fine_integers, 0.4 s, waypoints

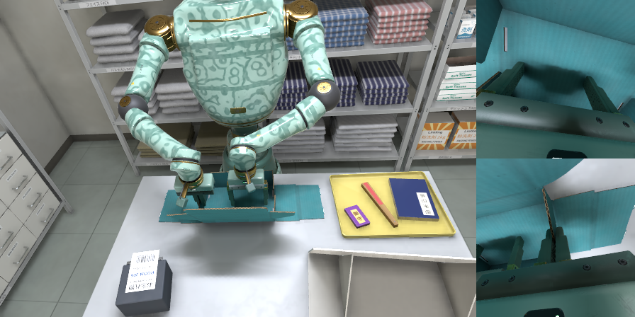R 509 -114 65, -14 0 -99, 0 -100 0, 3. L 473 34 16, 9 0 -100, -1 -100 0, 100. Base. Camera 1160 120 827, -74 -11 -66, -4 99 -11
50944,-11389,6544,-31331,-43,2282,347,47314,3368,1560,31375,-210,1477,9963,0,0,0

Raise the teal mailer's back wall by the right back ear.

48744,-11278,3309,-31409,-170,1425,369,47437,3521,828,31401,-75,1523,10040,1,14,4
